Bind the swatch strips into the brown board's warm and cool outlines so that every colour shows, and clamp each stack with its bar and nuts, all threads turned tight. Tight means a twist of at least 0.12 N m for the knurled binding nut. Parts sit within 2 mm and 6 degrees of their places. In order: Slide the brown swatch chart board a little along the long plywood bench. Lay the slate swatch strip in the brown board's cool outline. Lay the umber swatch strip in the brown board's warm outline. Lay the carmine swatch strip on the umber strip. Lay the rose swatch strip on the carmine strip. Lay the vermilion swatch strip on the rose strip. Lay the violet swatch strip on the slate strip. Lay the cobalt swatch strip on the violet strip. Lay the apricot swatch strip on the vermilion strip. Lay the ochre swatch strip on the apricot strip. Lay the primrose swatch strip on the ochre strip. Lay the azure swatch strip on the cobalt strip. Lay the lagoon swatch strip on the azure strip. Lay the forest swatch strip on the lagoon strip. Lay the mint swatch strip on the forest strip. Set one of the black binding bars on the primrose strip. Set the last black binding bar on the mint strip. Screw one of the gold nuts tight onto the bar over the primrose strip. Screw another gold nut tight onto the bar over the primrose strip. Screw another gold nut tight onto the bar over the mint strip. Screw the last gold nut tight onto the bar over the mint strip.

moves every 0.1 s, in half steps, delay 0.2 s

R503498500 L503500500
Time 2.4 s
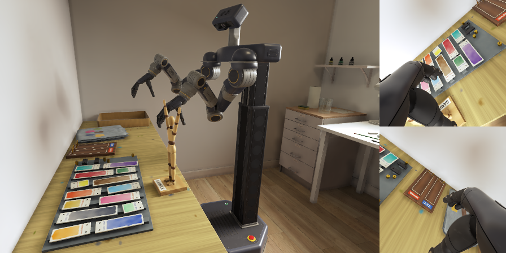C516 R428551595500600500404500472096t515488623i521606624m504606625r487607622l472604602e476543664 L477572510500600500596500528096t515512623i521394624m504394625r487393622l472396602e534569565

hold
Ri501500500r500489501l500498501
Ri502500500m501500500r500458494l502476507
Rm502500500r502436467l506446496
Rm502500500r503447447l507438468
Ri501500500r502475452l504460454
Rl502486464
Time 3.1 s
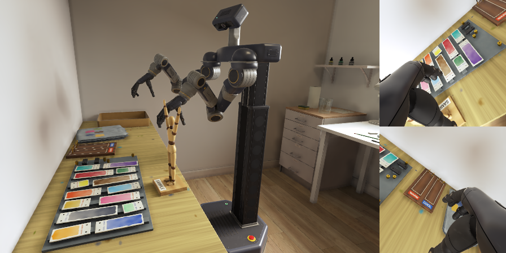C516 R428551595500600500404500472096t515488623i523606624m506606625r489544593l477552599e476543664 L477572510500600500596500528096t515512623i521394624m504394625r487393622l472396602e534569565

Rr500500493
Rt500501500i500499500m500499500r500500497l501501493
R498506496t500509501i500488501m500491500 L506500502500502500500
R489516492t500511501i500485501m500488500 L511504505501504498500
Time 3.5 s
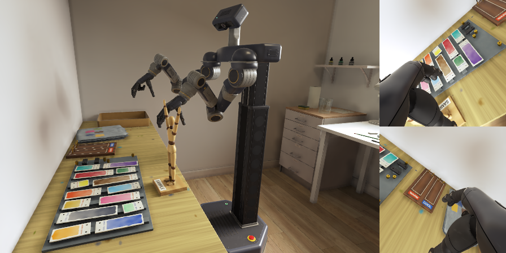C516 R428551595500600500404500472096t515488623i524605624m506606625r490540567l479538563e476543664 L477572510500600500596500528096t515512623i521394624m504394625r487393622l472396602e534569565

R476530488t500515501i500486500m500488500l500500499 L519510511501506496500
R466542486500502500500t500512500i500489500m500488500 L526516519503510492500
R460548484t500513500i500488500m500488500 L534520517501510488500
R460550484t500514500i500487500m500488500 L542522513499508484500
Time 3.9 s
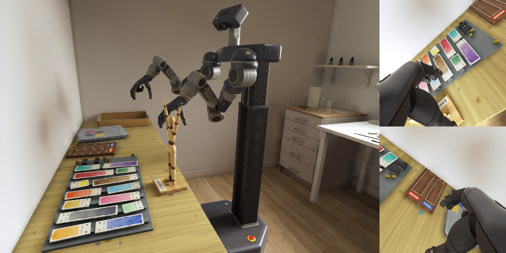C516 R423556594501600500404500472076t515501624i524590625m506594625r490540566l479539559e476546662 L480574512503600500597497524096t515512623i521394624m504394625r487393622l472396602e537570565

R460550484500502503500t500513500i500488500m500488500 L548524505497502483500e527506504
R460550484t500511500i500488500m500488500e496512485 L550522496496498482500e522492518
R460548484500502500500t500509500i500490500m500488500 L549518486495492479500e510484524
R458550483500504500500t500509500i500495500m500489500 L546512476491486479500e501478523
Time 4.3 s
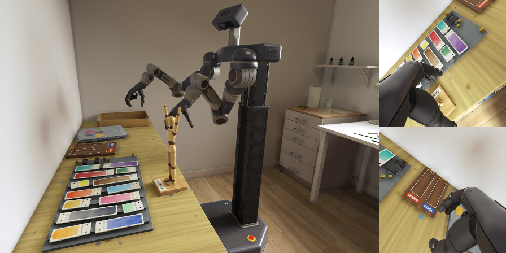C516 R412569590500600500403500474042t515518624i524573625m506577625r490540566l478539559e476550658 L491579514516599498597485521096t515512623i521394624m504394625r487393622l472396602e543572566

R458550483t500502500i500497500m500495500 L546508469489480477500e494474525
R459548481t500503500m500496500 L550506467487478476500e491468530
R460550484499502502500t500503499i500497499m500498499 L556504466487478476500e491464530
R460550484t501513497i499493499m500493498r500500498l501500498 L560500467486476475500e494480515
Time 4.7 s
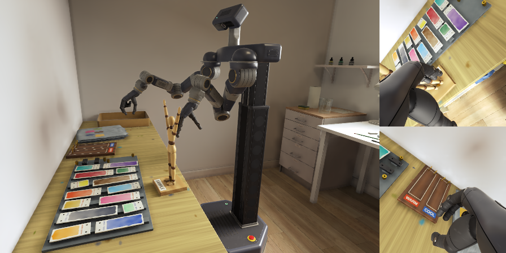C516 R403580587501600500403501476028t515524624i524567625m506568625r490540566l478539559e474552653 L502581508533594494589471535096t515512623i521394624m504394625r487393622l472396602e543566572

R460548484500502503500t500504499i500498499m500498499r501500500l501500500 L562496465484474474500e494496498
R460548484t501510498i499495499m500495499r500500498l501500498 L562492461484474474500e486490502
R458550483499502502500t499495502i501504501m500504501r500500501l500500501 L563488456483474476500e480486503
R458550483499504502500 L561484452482472477500e477500491
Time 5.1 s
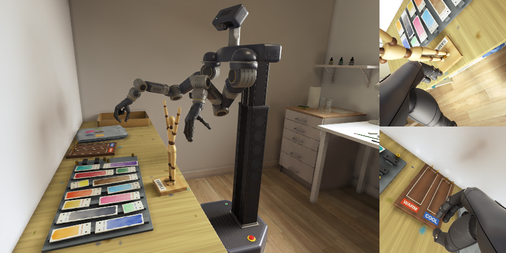C516 R394591584500600500403500477016t516532623i523562624m506563624r490540565l479539559e471554647 L514581501549587492576462553096t515512623i521394624m504394625r487393622l472396602e541562574

R462550485r500500502 L558480450479472481500e475514480
R462550485 L555478451478474482500
R464552485502502501500 L551476453480476483500
R468554487 L545474454479478485500
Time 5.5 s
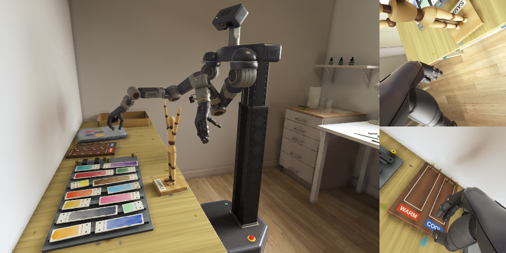C516 R385602581500600500402500478023t515528625i524566625m506566625r490540566l479539559e468554639 L527577491564577492556460572096t515512623i521394624m504394625r487393622l472396602e536564571

R472558488499502502500 L539476459480482486500
R478560489499504502500 L534478465484486488500
R487552494 L526482474487490494500
R497540498 L517488483491494496500
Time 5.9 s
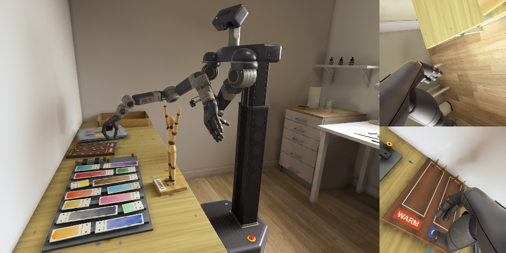C516 R377615578501600500402500480024t515528625i524566625m506567625r490540566l479539559e466555629 L536571481573568492540467586096t515512623i521394624m504394625r487393622l472396602e532568565

R500524500 L511494491495496497500
R502508501
R503500500
hold
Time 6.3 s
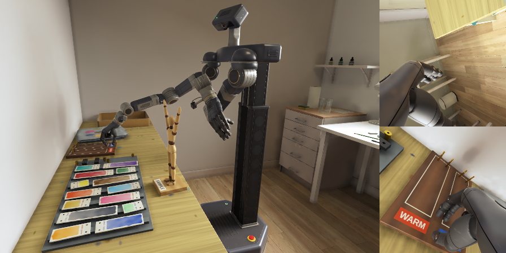C516 R376623578500600500402500481024t515528625i524566625m506567625r490540566l479539559e466556625 L539569478575565492535471589096t515512623i521394624m504394625r487393622l472396602e531569563

hold
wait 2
R506496499
L504500498
hold
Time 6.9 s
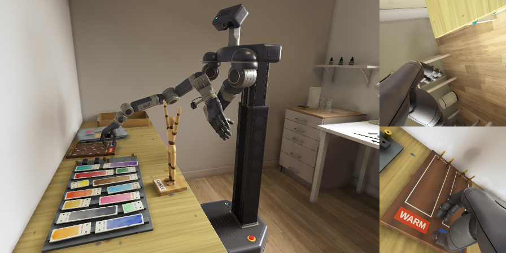C516 R376623578500600500402500481024t515528625i524566625m506567625r490540566l479539559e467556626 L539569478575565492535471589096t515512623i521394624m504394625r487393622l472396602e531569563

R503496500
hold
R503498500
R503506500
R503514500
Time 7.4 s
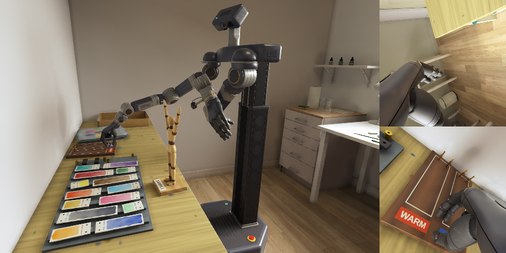C516 R376623578500600500402500481024t515528625i524566625m506567625r490540566l479539559e467556626 L539569478575565492535471589096t515512623i521394624m504394625r487393622l472396602e531569563

R503514500
R503510500
R503506500
R504504501
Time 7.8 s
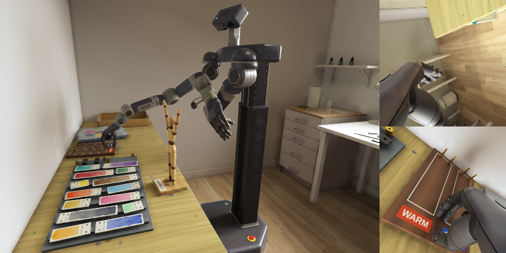C516 R376626578500600500402500481024t515528625i524566625m506567625r490540566l479539559e467557624 L539569478575565492535471589096t515512623i521394624m504394625r487393622l472396602e531569563

R512506504t501500500
R524506507e508508523
R537506509t501497500e515514538
R545506512 L502498501
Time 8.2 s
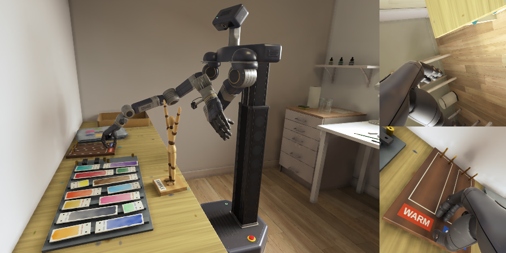C516 R378626578500600500402500481022t515530624i524567626m506567625r490540566l479539559e468558627 L539569477575565492535471589096t515512623i521394624m504394625r487393622l472396602e531569563

R551506514
R551506514
R550504513i499498499
R548504512t500501500
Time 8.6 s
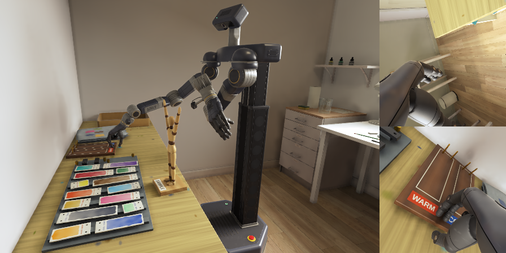C516 R389626581499600500402499481026t515527624i524568626m506567625r490540566l479539559e474563636 L539568478575565492535471589096t515512623i521394624m504394625r487393622l472396602e531569563

R539504511
R527500507
hold
R506498499
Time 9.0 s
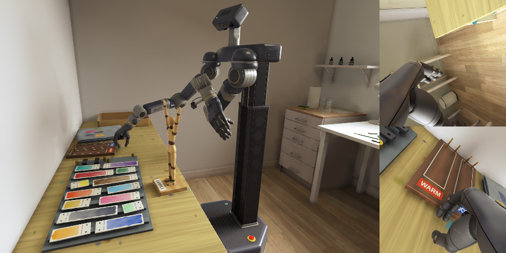C516 R395627582500600500402500481024t515527624i523566625m506567625r490540566l479539559e480567641 L539568478575565492535471589096t515512623i521394624m504394625r487393622l472396602e531569563

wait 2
R502496501
R502486501e496482502 L503488500e502488501
R503470500e494466501 L503472500e500470503
R503456500e497458500 L503460500e499458502
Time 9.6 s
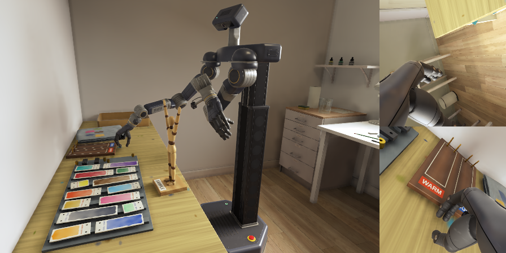C516 R396627582500600500402500481024t515528624i523566625m506567625r490540566l479539559e479566641 L539568478575565492535471589096t515512623i521394624m504394625r487393622l472396602e531568563

R503454500e498458499 L503454500e497456500
R503458500e500456497 L503458500e500458500
R503470500e498466496 L503472500e504470501
L501488498e504488501
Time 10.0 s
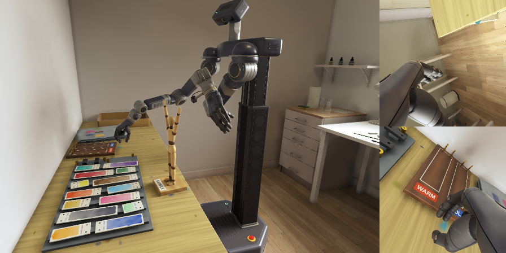C516 R396618583500600500402500481024t515528624i523566625m506567625r490540566l479539559e479556641 L539559478575565492535471589096t515512623i521394624m504394625r487393622l472396602e530558563

L501498498e498500499
R501498498 Le497500500
hold
hold
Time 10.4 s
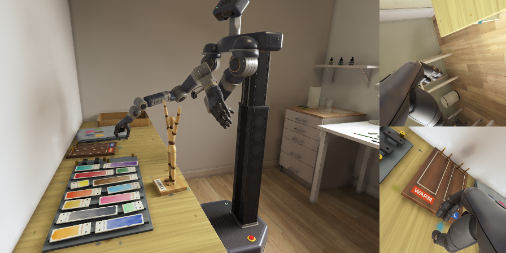C516 R396615583500600500402500481024t515528624i523566625m506567625r490540566l479539559e479555641 L539557478575565492535471589096t515512623i521394624m504394625r487393622l472396602e531556563

B500499501
B503496509
B508491522
B513486536
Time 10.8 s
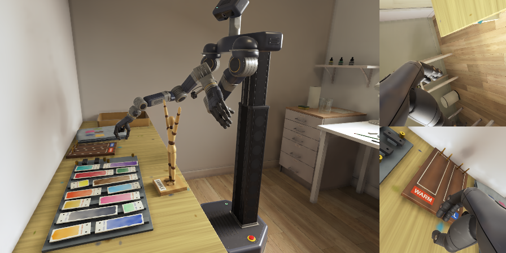C516 R396615582500600500402500481024t515528624i523566625m506567625r490540566l479539559e478554641 L539557478575565492535471589096t515512623i521394624m504394625r487393622l472396602e531556564

B517481548
B521476559
B525473566
B526472571
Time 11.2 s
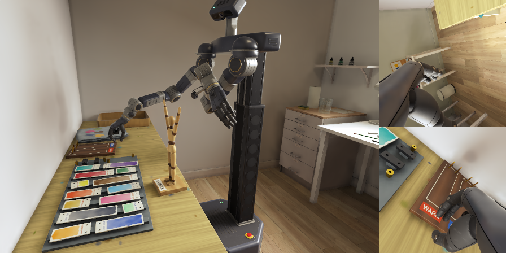C516 R388615566500600500405500469024t515528624i523566625m506567625r490540566l479539559e460554633 L543557480576565501524471593096t515512623i521394624m504394625r487393622l472396602e523556564

B526472572
B525473570
B524475564
B521478556
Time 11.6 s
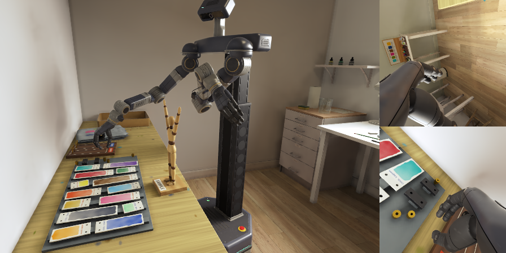C516 R378615537500600500414500449024t515528624i523566625m506567625r490540566l479539559e435554618 L549556486574565517503471596096t515512623i521394624m504394625r487393622l472396602e511556564

B517482546
B511487534
B506492519
hold
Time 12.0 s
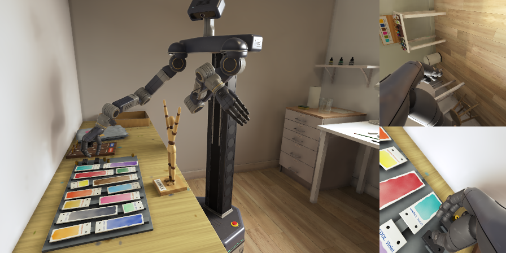C516 R376615513500600500423500436024t515528624i523566625m506567625r490540566l479539559e420554604 L552556491570565529487471595096t515512623i521394624m504394625r487393622l472396602e503556562

hold
hold
hold
hold
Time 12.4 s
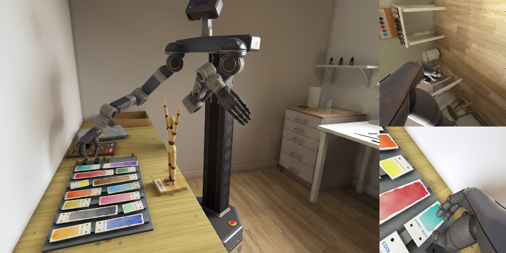C516 R376615511500600500425500434024t515528624i523566625m506567625r490540566l479539559e419555604 L553556492569565530486471595096t515512623i521394624m504394625r487393622l472396602e503556562

hold
hold
hold
hold
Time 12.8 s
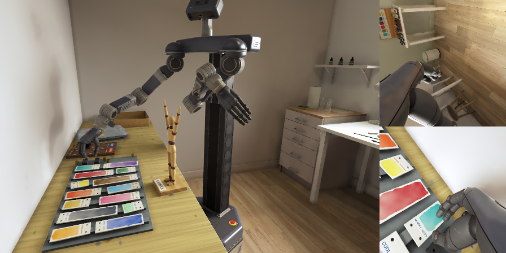C516 R376615511500600500425500434024t515528624i523566625m506567625r490540566l479539559e419554603 L553556492570565530486471595096t515512623i521394624m504394625r487393622l472396602e503556562

hold
R492494511t500492500i500508500m500507500
R481490526500504500500t500484500i500517500m500516500
R465490546500510500500
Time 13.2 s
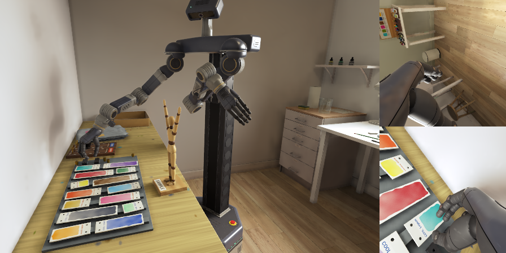C516 R375615512500600500425500434026t515527624i523567625m506568625r490540566l479539559e419554604 L553557492569565530486471595096t515512623i521394624m504394625r487393622l472396602e503556562

R449494565500516500500t500490500i500510500
R437498578500522500500e499500539
R431498586500526500500e498496538
R427498588500526500500e498496533
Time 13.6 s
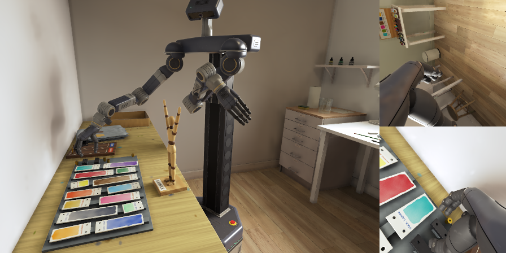C516 R365614525500600500417500444056t515512624i523582625m506582625r490540566l479539559e419555612 L553556492569565530486471595096t515512623i521394624m504394625r487393622l472396602e503556562

R427498588500526500500e499494529
R429498587500526500500e497492525
R431498586502524501500e493490520
R436498580502522501500e491490516
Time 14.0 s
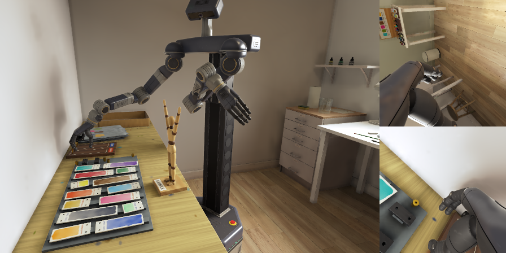C516 R351614542500600500409500459056t515511624i523583625m506583625r490540566l479539559e419554619 L553556492569565531486471595096t515512623i521394624m504394625r487393622l472396602e503556562

R442496572500520500500e492488511
R459498552500514500500e494490505
R476498534e495492504
R488498516500502503500
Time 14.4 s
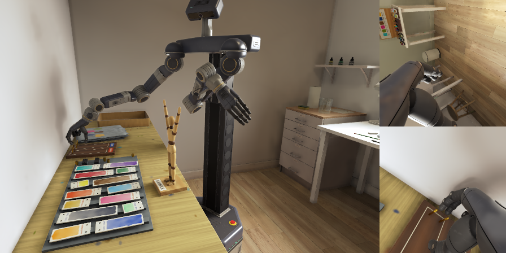C516 R336614560501600500403501475056t515511624i523583625m506583625r490540566l479539559e418552622 L553556492569565530486471595096t515512623i521394624m504394625r487393622l472396602e503556562

hold
hold
hold
hold
